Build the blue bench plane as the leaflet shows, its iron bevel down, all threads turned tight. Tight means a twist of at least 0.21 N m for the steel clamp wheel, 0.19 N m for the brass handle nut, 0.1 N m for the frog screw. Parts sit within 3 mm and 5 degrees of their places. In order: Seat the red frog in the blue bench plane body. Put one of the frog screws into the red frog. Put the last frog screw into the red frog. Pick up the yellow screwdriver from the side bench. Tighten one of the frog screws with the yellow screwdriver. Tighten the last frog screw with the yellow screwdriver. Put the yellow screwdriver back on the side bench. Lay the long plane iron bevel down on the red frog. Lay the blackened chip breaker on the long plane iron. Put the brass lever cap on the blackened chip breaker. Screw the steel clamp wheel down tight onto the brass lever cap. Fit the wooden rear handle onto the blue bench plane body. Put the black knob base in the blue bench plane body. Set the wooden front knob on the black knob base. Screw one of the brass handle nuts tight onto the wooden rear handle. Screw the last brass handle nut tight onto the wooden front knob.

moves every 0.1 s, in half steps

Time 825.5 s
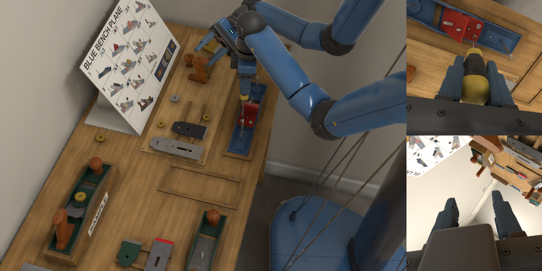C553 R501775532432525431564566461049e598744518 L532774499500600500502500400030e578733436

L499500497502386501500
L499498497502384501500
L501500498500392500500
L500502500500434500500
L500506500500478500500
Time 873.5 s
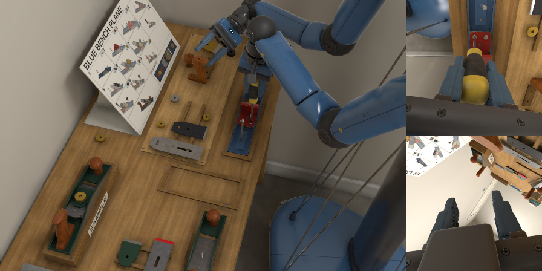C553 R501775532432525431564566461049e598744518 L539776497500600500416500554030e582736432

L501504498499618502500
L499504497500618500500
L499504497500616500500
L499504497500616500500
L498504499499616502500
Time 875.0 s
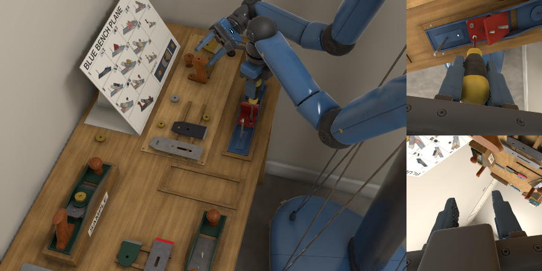C553 R501775532432525431564566461049e598744518 L539776496500600500565500576030e582736432

L497490501500456500500
L500494500500416500500
L503498499500398500500
L503498499500394500500
L503498499500394500500
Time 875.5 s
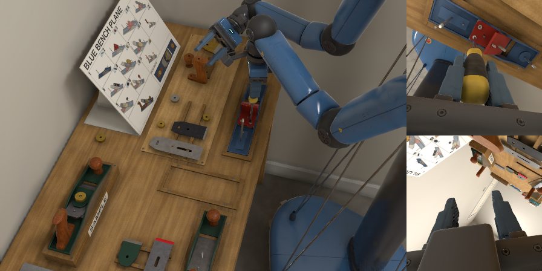C553 R501775532432525431564566461049e598744518 L539775496500600500489500599030e582736432

L500500500500394500500
L500500500500394500500
L500498500500394500500
L503498499500394500500
L502500501500394500500
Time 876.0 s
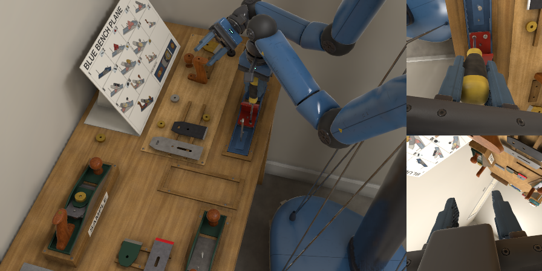C553 R501775532432525431564566461049e598744518 L539775496500600500415500552030e582736432

L502500501500394500500
L502498501500394500500
L502498501500394500500
L499500502500394500500
L499500502500394500500
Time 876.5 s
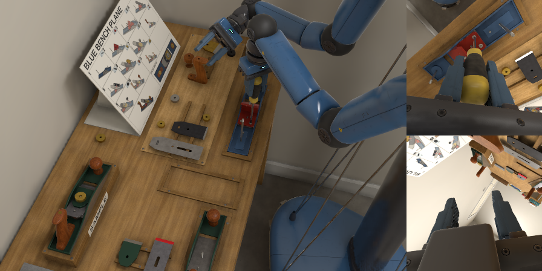C553 R501775532432525431564566461049e598744518 L539775497500600500415500447030e582736432

L500500500500402500500
L501502498500440500500
L501506498500478500500
L500506500
L500508500500506500500
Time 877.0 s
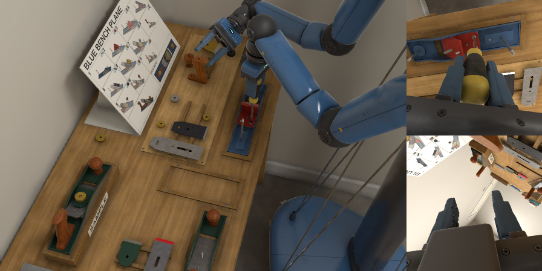C553 R501775531432525431564566461049e598744518 L539775497500600499441500420030e582736432

L500510500500532500500
L501510498500560500500
L501510498500574500500
L501510498501572498500
L501510498501546498500
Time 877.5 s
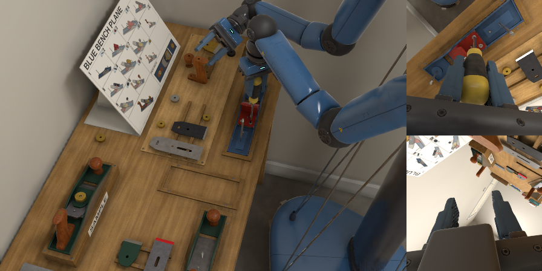C553 R501775532432525431564566461049e598744518 L539775497500600500410500457030e582736432

hold
L503510499500504500500
hold
L501510498500506500500
L501510498501522498500
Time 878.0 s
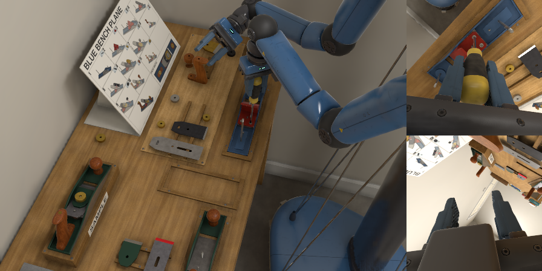C553 R501775532432525431564566461049e598744518 L539775496499600500406499467030e582736432

L501510498501540498500
L501510498501550498500
L501510498500552500500
L501510498500552500500
L500510500498552499500
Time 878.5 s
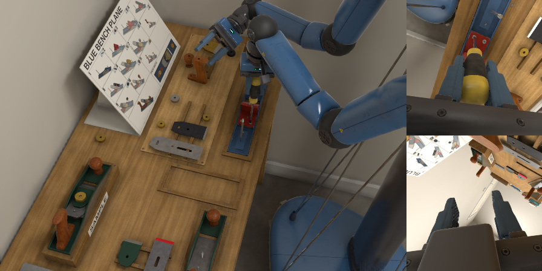C553 R501775531432525431564566461049e598744518 L539775496499600500401499511030e582736432

L500510500498552499500
L501510498500552500500
L500510496501552498500
L499510497501552498500
L501510498500552500500
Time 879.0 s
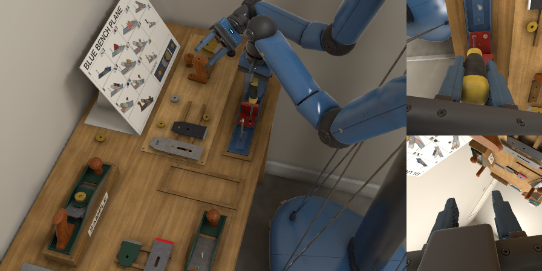C553 R501775531432525431564566461049e598744518 L539775496500600500417500556030e582736432

L501510498500552500500
L501510498498552499500
L500510500498552499500
L501510498500552500500
L499510497500550500500
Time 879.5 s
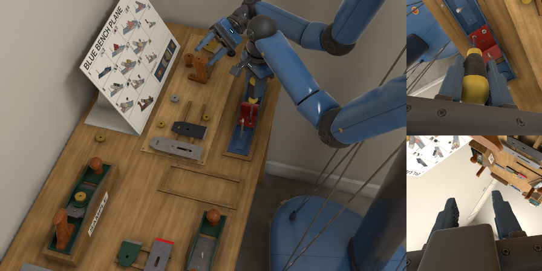C553 R501775532432525431564566461049e598744518 L539775496500600500451500587030e582736432

L499510497500538500500
L501510498500524500500
L501510498500520500500
L500510500500518500500
L498510499498518499500
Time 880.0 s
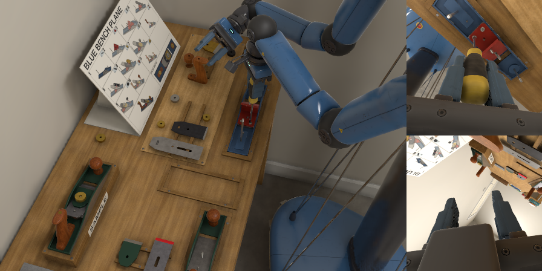C553 R501775531432525431564566461049e598744518 L539775496500600500471500596030e582736432

L498510499500522500500
L501510498500532500500
L501510498500544500500
L501510498500550500500
L499510497501552498500
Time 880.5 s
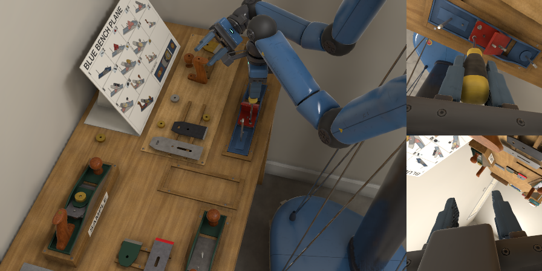C553 R501775531432525431564566461049e598744518 L539775496499600500506500600030e582736432

L498510499501552498500
L500510500498552499500
L500506500499552502500
L500506500499552502500
L498506499500552500500
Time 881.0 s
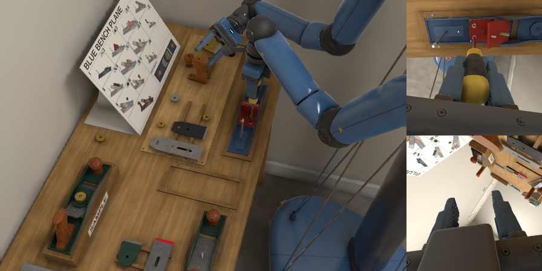C553 R501775532432525431564566461049e598744518 L539776497500600500551500586030e582736432

L498506499500548500500
L499504497500530500500
hold
hold
L500504500
L500502500
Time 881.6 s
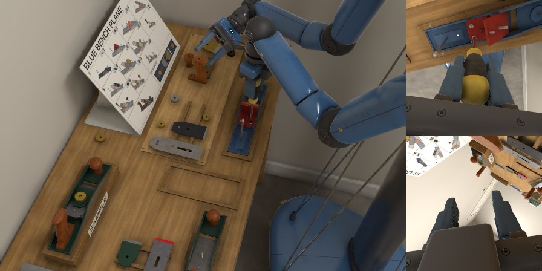C553 R501775532432525431564566461049e598744518 L539776496501600500566500576030e582736432

L500488500499496502500
L501476498499488502500
L501478498500462500500
L500490500502434501500
L501496498502410501500
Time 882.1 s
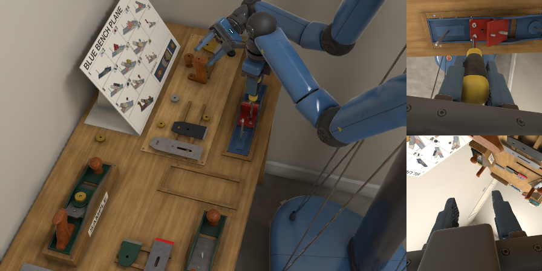C553 R501775532432525431564566461049e598744518 L539772496500600500541500591030e582736432

L503496499502398501500
L503496499502390501500
L501496498501386498500
L501496498503386499500
L501496498503386499500
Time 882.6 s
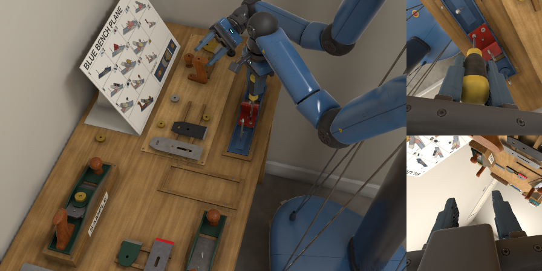C553 R501775532432525431564566461049e598744518 L539772496499600501443498582030e582736432

L503498499503386499500
L501496498503386499500
L501496498503386499500
L503496499503386499500
L503496499503386497500
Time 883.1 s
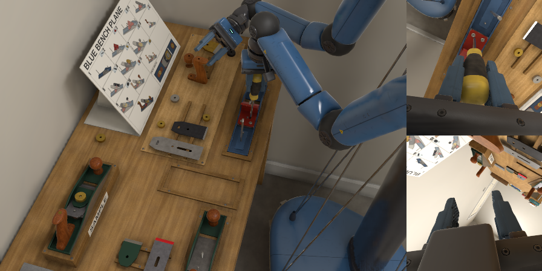C553 R501775532432525431564566461049e598744518 L539771496498600502401498488030e583737431

L501496498503386497500
L501496498503386497500
L503496499503386497500
L503496499503386497500
L501496498503386497500
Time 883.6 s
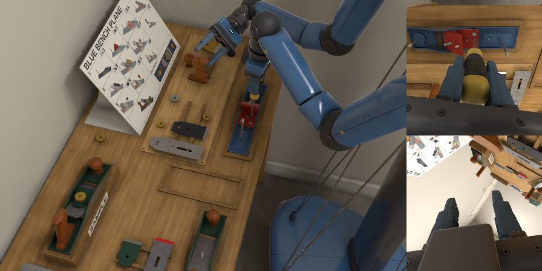C553 R501775532432525431564566461049e598744518 L540770495498600503464502407030e583737431

L501496498505386498500
L501496498505386498500
L501496498506386496500
L501496498506386496500
L501496498504386495500
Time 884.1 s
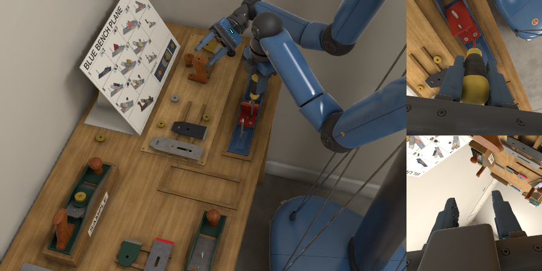C553 R501775532432525431564566461049e598744518 L540769495497600505566506425030e584738430

L503496499504388495500
L503496499506398496500
L503496499505408498500
L501496498503420497500
L501498498503436497500
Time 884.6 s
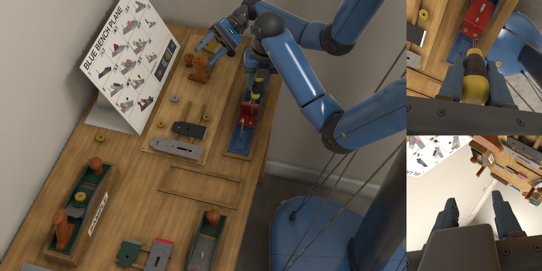C553 R501775532432525431564566461049e598744518 L540768495496600506600504501030e584738429

L500498500501464498500
L500500500501488498500
hold
hold
L498514506494500498500
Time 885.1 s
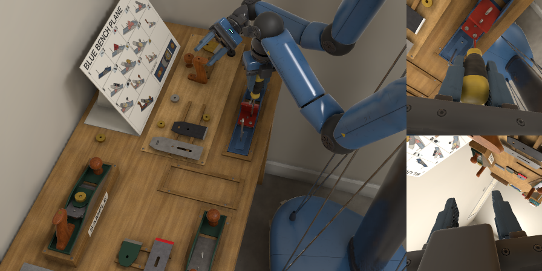C553 R501775532432525431564566461049e598744518 L540768495496600506597502524030e584738429

L495530509491500495500
L494530511493500495500
L495522507495500496500
L499516504
L500512500
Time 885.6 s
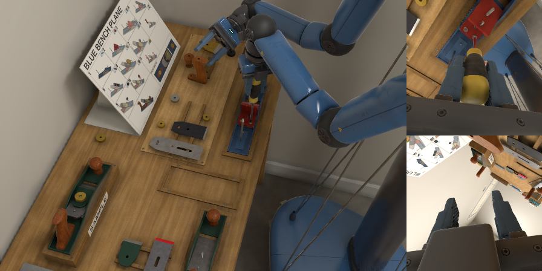C553 R501775532432525431564566461049e598744518 L539775497500600500597500524030e582736432

L501506498
hold
hold
hold
L500504500500522500500
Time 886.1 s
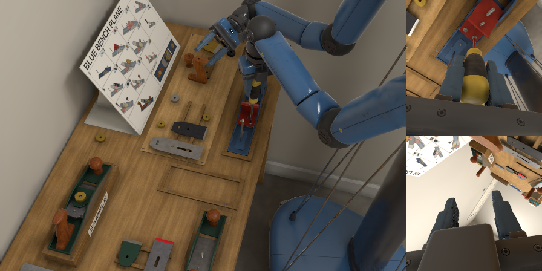C553 R501775532432525431564566461049e598744518 L539776497500600500597500524030e582736432

L500506500500542500500
L500506500500550500500
L500506500500552500500
L500506500500552500500
L500506500500552500500
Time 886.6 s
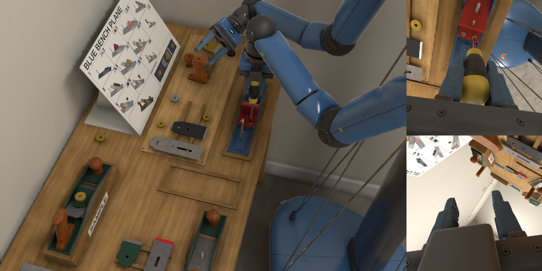C553 R501775531432525431564566461049e598744518 L539776497500600500598500480030e582736432

L500506500500552500500
L501506498500550500500
L501506498500550500500
L501506498500552500500
L501504498500552500500
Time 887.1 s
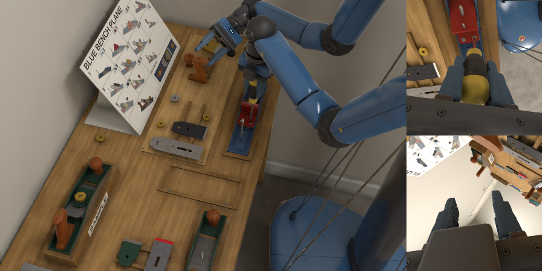C553 R501775532432525431564566461049e598744518 L539776497500600500577500437030e582736432

L503504499500550500500
L500504500500550500500
L500504500500550500500
L500504500500540500500
L500504500500528500500
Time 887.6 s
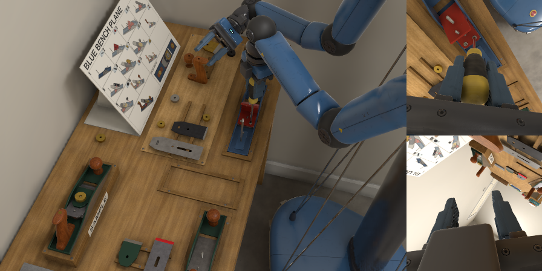C553 R501775532432525431564566461049e598744518 L539776497500600500545500411030e582736432

L500504500500522500500
L500500500500500500500
hold
hold
hold
hold
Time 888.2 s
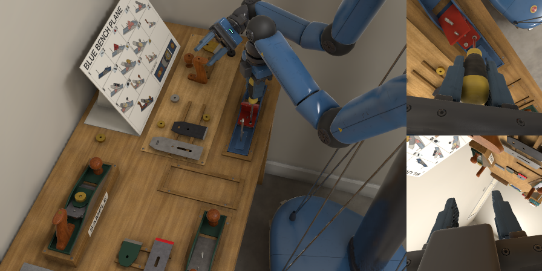C553 R501775532432525431564566461049e598744518 L539776497500600500541500409030e582736432

L500502500500518500500
L500504500500534500500
L501506498500526500500
hold
L500506500500506500500
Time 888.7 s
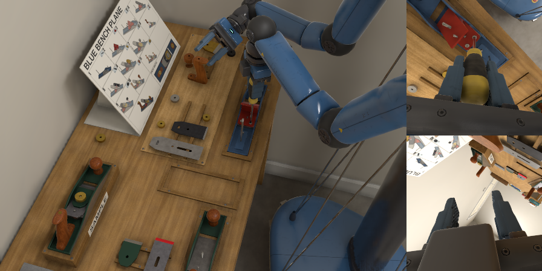C553 R501775532432525431564566461049e598744518 L539776497500600500527500404030e582736432

hold
L500504500
L501496498
L501486498
L503472497502504501500
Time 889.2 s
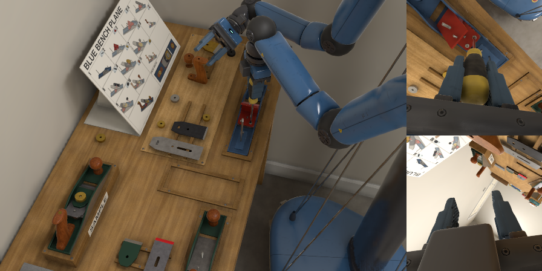C553 R501775532432525431564566461049e598744518 L539776496500600500526500404030e582736432

L501462496504500501500
L488470498513482500500
L473488498521460495500
L453508500529436490500
L438520500534420483500
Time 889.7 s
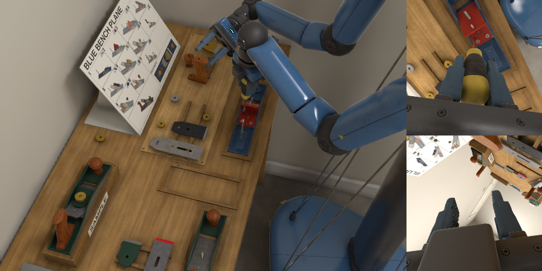C553 R501775531432525431564566461049e598744518 L531773496501598519560515421030e580737428

L432518500536412477500
R497500497 L429512497538412474500
R497498480 L431506491539414470500
R497496456 L431500485538414467500
R496494430 L429494478539414465500
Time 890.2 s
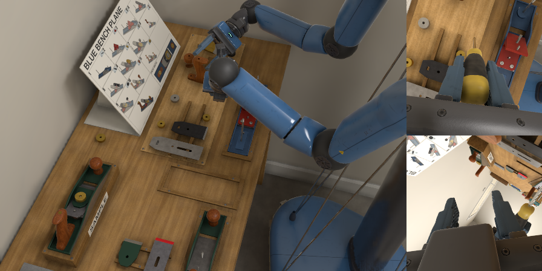C553 R500775525432525431564566461049e599745516 L511774495497585553600505497030e577739418

R497490411 L427492473539416463500
R502488404 L426488468540422462500
R505484408 L430486465539428463500
R508484428 L442488466533440470500
R508488450 L459490474524458477500
